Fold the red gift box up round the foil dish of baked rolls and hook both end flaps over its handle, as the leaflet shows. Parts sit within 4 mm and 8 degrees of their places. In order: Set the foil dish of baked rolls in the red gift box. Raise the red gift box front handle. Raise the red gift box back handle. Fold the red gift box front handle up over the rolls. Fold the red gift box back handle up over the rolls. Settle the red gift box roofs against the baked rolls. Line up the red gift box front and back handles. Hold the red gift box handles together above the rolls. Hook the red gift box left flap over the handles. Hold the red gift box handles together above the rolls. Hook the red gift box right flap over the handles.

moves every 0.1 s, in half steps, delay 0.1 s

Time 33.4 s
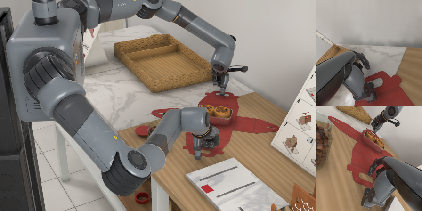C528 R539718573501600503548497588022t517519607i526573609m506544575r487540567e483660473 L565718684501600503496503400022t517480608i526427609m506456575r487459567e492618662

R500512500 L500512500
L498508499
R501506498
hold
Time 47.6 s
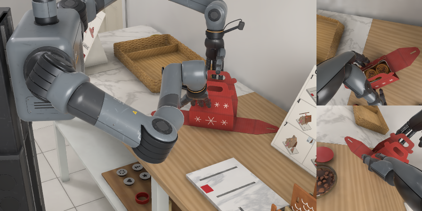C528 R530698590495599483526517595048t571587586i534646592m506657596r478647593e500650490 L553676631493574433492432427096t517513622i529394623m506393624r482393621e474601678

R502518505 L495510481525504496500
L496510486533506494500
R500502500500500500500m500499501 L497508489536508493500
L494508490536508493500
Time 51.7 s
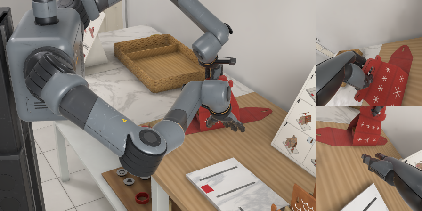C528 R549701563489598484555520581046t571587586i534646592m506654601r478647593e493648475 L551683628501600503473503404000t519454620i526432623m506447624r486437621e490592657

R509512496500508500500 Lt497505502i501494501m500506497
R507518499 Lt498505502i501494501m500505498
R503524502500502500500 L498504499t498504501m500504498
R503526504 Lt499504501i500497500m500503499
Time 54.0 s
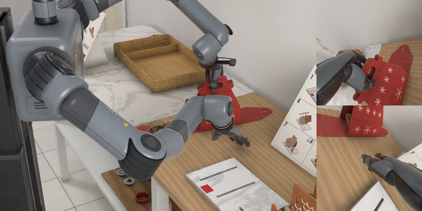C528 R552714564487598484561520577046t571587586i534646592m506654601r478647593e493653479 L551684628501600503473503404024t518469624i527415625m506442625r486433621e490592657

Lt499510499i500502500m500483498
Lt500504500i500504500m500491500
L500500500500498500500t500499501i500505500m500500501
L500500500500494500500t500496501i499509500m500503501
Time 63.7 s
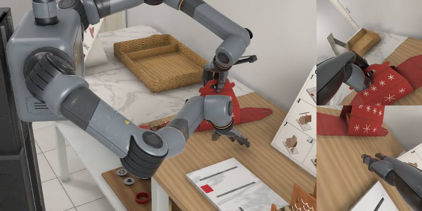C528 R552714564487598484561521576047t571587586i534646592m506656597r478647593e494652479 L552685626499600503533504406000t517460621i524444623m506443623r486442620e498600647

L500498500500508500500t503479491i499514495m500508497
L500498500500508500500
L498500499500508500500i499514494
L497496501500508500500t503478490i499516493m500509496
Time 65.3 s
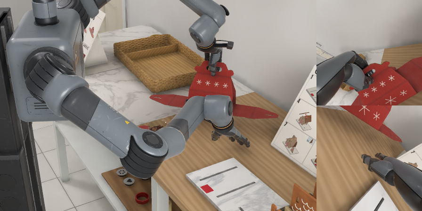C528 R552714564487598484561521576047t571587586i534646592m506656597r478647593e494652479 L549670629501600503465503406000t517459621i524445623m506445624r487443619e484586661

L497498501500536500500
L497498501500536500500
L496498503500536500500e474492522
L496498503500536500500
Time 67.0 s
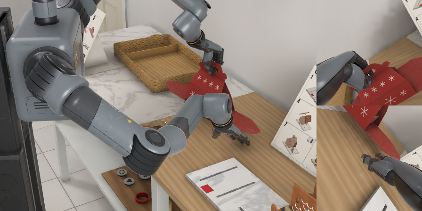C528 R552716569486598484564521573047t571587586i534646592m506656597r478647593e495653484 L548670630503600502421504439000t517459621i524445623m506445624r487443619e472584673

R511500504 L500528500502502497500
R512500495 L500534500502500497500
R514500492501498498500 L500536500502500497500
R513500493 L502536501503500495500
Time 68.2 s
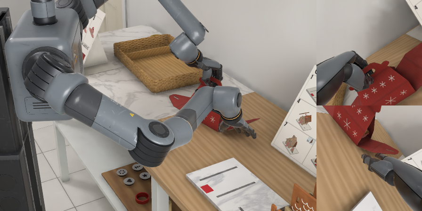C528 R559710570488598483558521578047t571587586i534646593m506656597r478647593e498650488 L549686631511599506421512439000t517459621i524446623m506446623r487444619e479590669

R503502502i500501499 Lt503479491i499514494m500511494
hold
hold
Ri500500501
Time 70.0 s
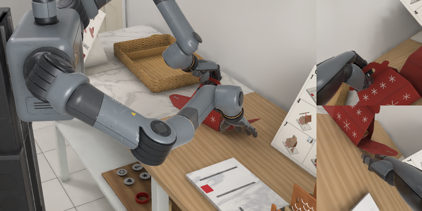C528 R560710571487598483558521579047t571587586i534645595m506656597r478647593e499650488 L549686631524596517424529442000t517459621i524445624m506446623r487444619e483590666

Ri501503493
Ri501503493
Ri500502494
Ri500501497
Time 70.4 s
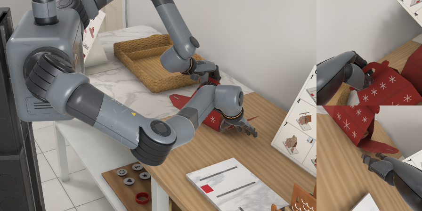C528 R560710571487598483558521579048t571587586i534647590m506656597r478647593e499650488 L549686630527594520425533443000t517459622i524445624m506446623r487444619e484590664

Ri500499500
Ri500499502
hold
Ri500498505
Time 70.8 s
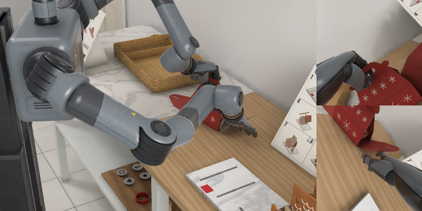C528 R560710571487598483558521579048t571587586i534647588m506656597r478647593e499650488 L549686630527594520425533443000t517459622i524445624m506446623r487444619e484590664

Ri500498505
hold
Ri500500501
hold
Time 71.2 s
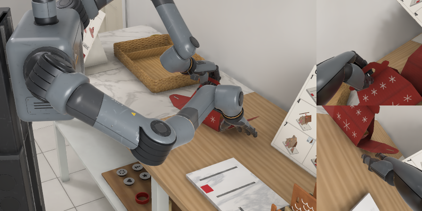C528 R560710571487598483558521579047t571587586i534645593m506656597r478647593e499650488 L549686630527594520425533443000t517459622i524445624m506446623r487444619e484590664

Ri500501499 L500502500501500498500
L500502500504500497500
L500502500505500496500m500513492
L500504500506500494500
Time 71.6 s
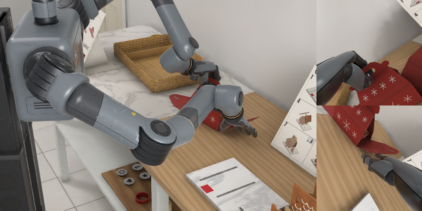C528 R560710571487598483558521579047t571587586i534646593m506656597r478647593e499650488 L549686630528594521426535443000t517459622i524445624m506446623r487444619e484590664

L498506499506500494500
L500508500
L502510501501500498500
hold
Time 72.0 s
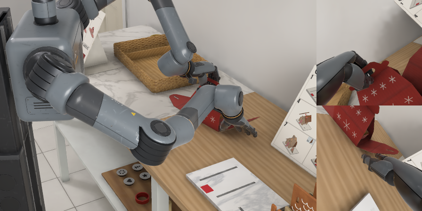C528 R559710571487598483558521579047t571587586i534646593m506656597r478647593e499650488 L549686630532592524427540444000t517459622i524445624m506446623r487444619e486591662

L503512504
hold
hold
hold
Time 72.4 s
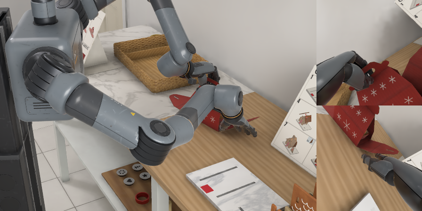C528 R559710571487598483558521579047t571587586i534646593m506656597r478647593e499650488 L548686630533591524427540444000t517459622i524445624m506446623r487444619e486591662

hold
L503512504
L504514505
hold
L506516506
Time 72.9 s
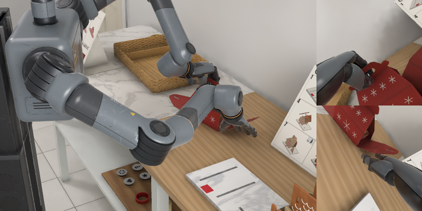C528 R559710571487598483558521579047t571587586i534646593m506656597r478647593e499650488 L549686630533591524427540444000t517459622i524445624m506446623r487444619e486591662

L508516507498500503500
L509514508496500507500
L509510508495500509500
L509506508495500509500
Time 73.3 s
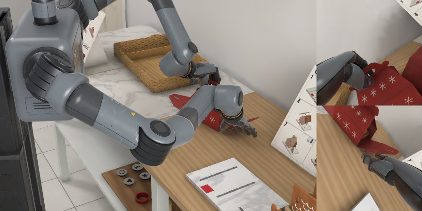C528 R559710571487598483558521579047t571587586i534646593m506656597r478647593e499650488 L550688631530593522426537444000t517459622i524446624m506446623r487444619e486592663

L509504508494500510500
L508504509491498511500
L510504510491498511500
L512502511491500511500
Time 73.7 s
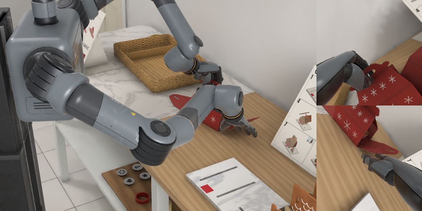C528 R559710571487598483558521579047t571587586i534646593m506656597r478647593e499650488 L551688632524596517424529442000t517460622i524446624m506446623r487444619e484591665

L510502510491500511500
L508502507493500508500
L504502505
L501502503499500502500
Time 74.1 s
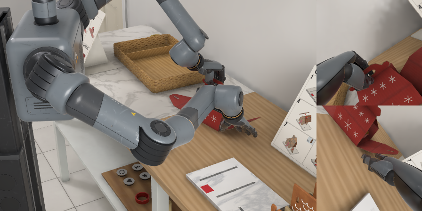C528 R560710571487598483558521579047t571587586i534646593m506656597r478647593e499650488 L553688634518598512423522440000t517460622i524446624m506446623r487444619e481591667

L502502501499500502500
hold
hold
L501502503498500503500
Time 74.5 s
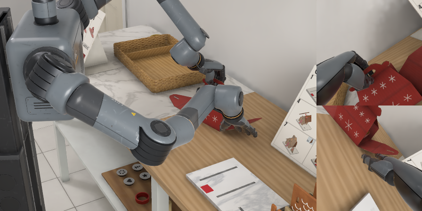C528 R560710571487598483558521579047t571587586i534646593m506656597r478647593e499650488 L553688634517598512422521440000t517460622i524446624m506447623r487444619e481591668

L504502505496500507500
L506502506495500509500
L504502505493500508500
L503502504
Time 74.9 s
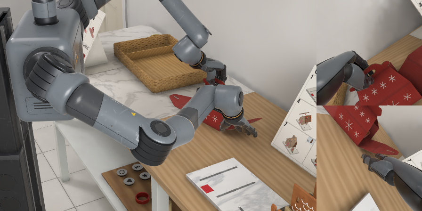C528 R560710571487598483558521579047t571587586i534646593m506656597r478647593e499650488 L554688634513599509422515440000t517460622i524446624m506447623r487444619e480591668

hold
Lt502480492i499513494m500513492
hold
hold
L501506503498500503500
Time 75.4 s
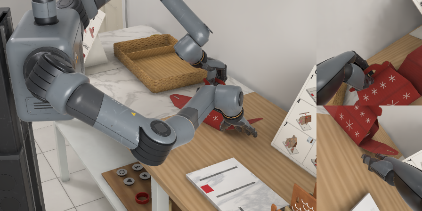C528 R560710571487598483558521579047t571587586i534646593m506656597r478647593e499650488 L554688634512599507421514440000t517460622i524446624m506447623r487444619e480591669

L501508503497500505500
L503512504496500507500
L504512505496500507500
L505508507495500504500
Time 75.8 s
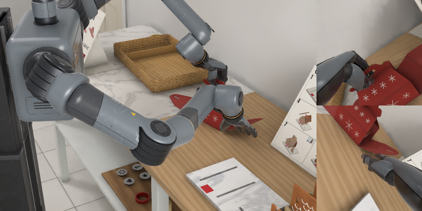C528 R560710571487598483558521579047t571587586i534646593m506656597r478647593e499650488 L554689635508600505421509439000t517460622i524446623m506447623r487444619e480591669

L505506507495500504500
L507504508
L505504507498500503500
L503502504
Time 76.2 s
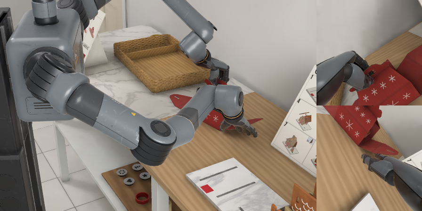C528 R560710571487598483558521579047t571587586i534646593m506656597r478647593e499650488 L556689636506600502421506439000t517460622i524446623m506447623r487444619e479592670

L501502503
hold
hold
R505498503500498500500
R510496506500496500500 L501502503
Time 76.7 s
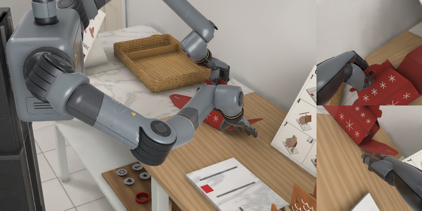C528 R560710571487598483558521579047t571587586i534646593m506656597r478647593e499650488 L556689636505600502421505439000t517460622i524446623m506447623r487444619e479592670

R517494510500494500500
R523492513500492500500 L501502503
R524488514500488500500 L501500503
R523486515500486500500
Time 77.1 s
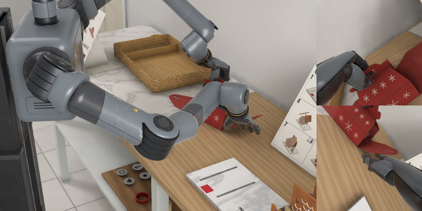C528 R564708573488598482554521582047t571587586i534646593m506656597r478647593e501648492 L556689636505600502421505439000t517460622i524446623m506447623r487444619e479592670

R517478519501484498500 L497502496499500502500t501479491m500512492
R511472522501480498500 L494502494498500503500
R504468525500476500500i500500499 L491502492497500505500
R499468530500476500500 L489504491496500507500
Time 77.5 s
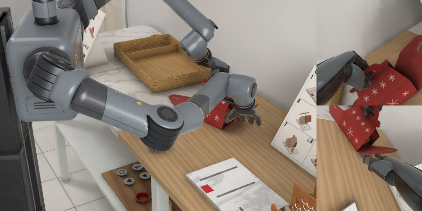C528 R567703577491598481542521589047t571587586i534646593m506656597r478647593e504645497 L555689636504600501421503439000t516460622i524446624m506447622r487444619e479592670

R496470532500478500500e513476526 L489504491496500507500
R491474532500482500500i500501499 L491504492495500504500
R491480525500486500500 L491504495496502503500
R493488517500492500500 L493504496498502503500
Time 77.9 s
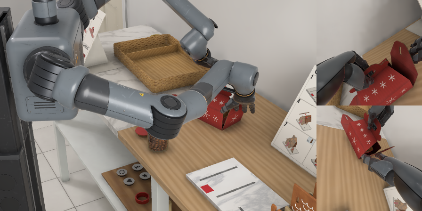C528 R566697584494598480527521594047t571587586i534646592m506656597r478647593e506641503 L553689634500600497421499439000t516460622i524446624m506447622r487444619e478592671

hold
hold
R500500500
hold
hold
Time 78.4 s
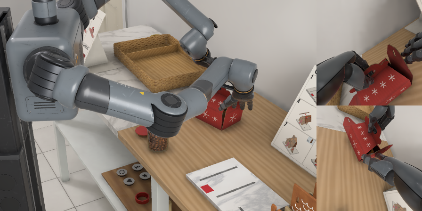C528 R565696585494598480525521595047t571587586i534646592m506656597r478647593e506640504 L553689633499600497421497439000t516460622i524446623m506447622r487444619e478592671

hold
R500498500
R498498499
hold
hold
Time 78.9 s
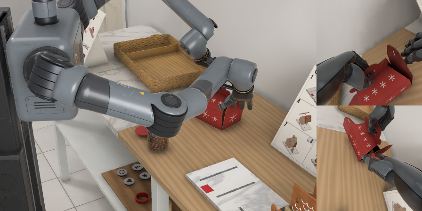C528 R565696585494598480525521594047t571587586i534646592m506656597r478647593e506640504 L553689633499600497421497439000t516460622i524446623m506447622r487444619e478592671

hold
hold
hold
L501504503
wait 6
L500502500
hold
hold
hold
R498498503500498500500
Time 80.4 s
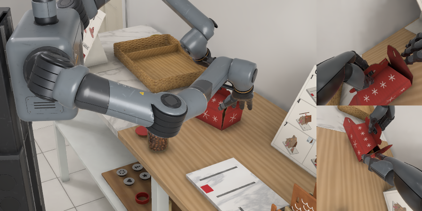C528 R565696585494598480525521594047t571587586i534646592m506656597r478647593e506640504 L553689634499600497421497439000t516460622i524446623m506447622r487444619e478592671

R493496508
R489494512500496500500
R487494515500494500500
R487496515
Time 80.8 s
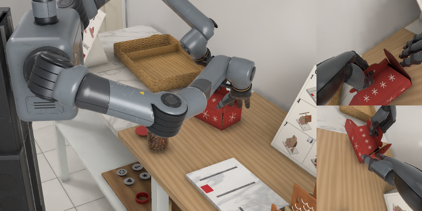C528 R563695587495598480523521595047t571587586i534646592m506656597r478647593e507640504 L553689634499600497421497439000t516460622i524446623m506447622r487444619e478592671

R488496514500498500500
R489496512500498500500
R490498510
R491498508
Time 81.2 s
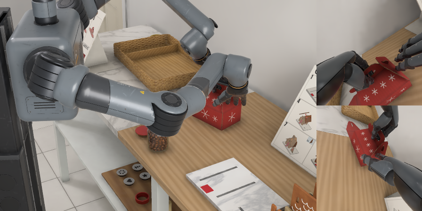C528 R561694590495598480522521595047t571587586i534645593m506656597r478647593e507640505 L553689634499600497421497439000t516460622i524446623m506447622r487444619e478592671

R492500509 Lm500511493
R493500508
R493500508
Ri500503496
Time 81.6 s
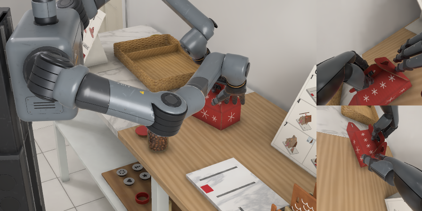C528 R560694590495598480523521595046t571587586i533644595m506656597r478647593e507640505 L553689634499600497421497439000t516460622i524446623m506447622r487444619e478592671

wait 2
R503500499i501504495
R510496490i501504494
R522484473i500504495
R532474456i500499501
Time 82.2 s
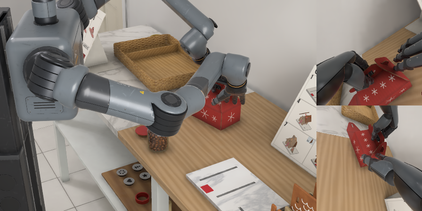C528 R561693590495598480522521595048t571587586i534648590m506656597r478647593e507640505 L553689634499600497421497439000t516460622i524446623m506447622r487444619e478592671

R534458444i500499501
R532446440
R526450450i500499501
R517466466
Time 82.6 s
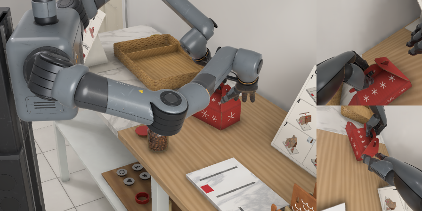C528 R567685579496598480521521596047t571587586i534646592m506656597r478647593e507636499 L553689634499600497421497439000t516460622i524446623m506447622r487444619e478592671

R509482484
hold
R502500501
hold
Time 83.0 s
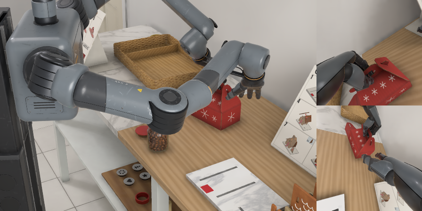C528 R569680574495598480521521596047t571587586i534646592m506656597r478647593e507634497 L553689634499600497421497439000t516460622i524446623m506447622r487444619e478592671

L503504499t502484493i500509496m500508495
Lt501494498i500503499m500503498
Lt500501500i500499500m500499500r500499500
Lt500501500i500499500m500499500r500498500
Lt500502500i500498500m500498500r500497500
Lt500502500i500498500m500498500r500497500
Lt500505500i501493500m500493500r499494501
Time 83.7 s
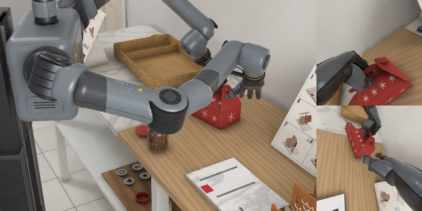C528 R570680574495598480521521595047t571587586i534646592m506656597r478647593e507634497 L553689634499600497421497439002t516463623i524444624m506446623r486442619e478592671

Lt500513500i501488500m500487501r499488501
Lt501513501i501487501m500485502r499488501
Li501490501
hold
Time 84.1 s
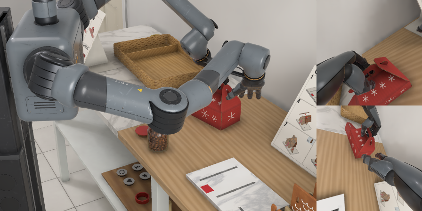C528 R570680574495598480521521595047t571587586i534646592m506656597r478647593e507634497 L553690634499600497420497439023t516473623i525434624m506434624r485431620e478592671

Lt500502500m500498500
hold
Lr500500501
L498498499
L498488499
